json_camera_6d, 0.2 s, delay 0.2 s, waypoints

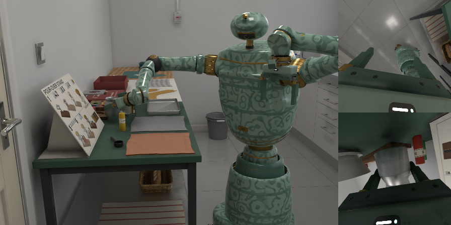R -291 -34 1770, -75 21 63, -59 23 -77, 76. L 389 -50 1242, 2 97 25, -67 -17 72, 110. Base. Camera 492, -2 -97 -25
{"right": {"position": [-0.291, -0.034, 1.770], "rotation": [0.307, 0.951, 0.044, -0.592, 0.227, -0.774], "gripper": 0.076}, "left": {"position": [0.389, -0.050, 1.242], "rotation": [-0.742, 0.188, -0.644, -0.670, -0.174, 0.721], "gripper": 0.110}, "base": [0.000, 0.000, 0.000]}

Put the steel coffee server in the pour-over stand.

{"right": {"position": [-0.294, -0.035, 1.774], "rotation": [0.306, 0.951, 0.046, -0.590, 0.227, -0.775], "gripper": 0.065}, "left": {"position": [0.389, -0.049, 1.242], "rotation": [-0.742, 0.188, -0.644, -0.670, -0.174, 0.721], "gripper": 0.110}, "base": [0.000, 0.000, 0.001]}
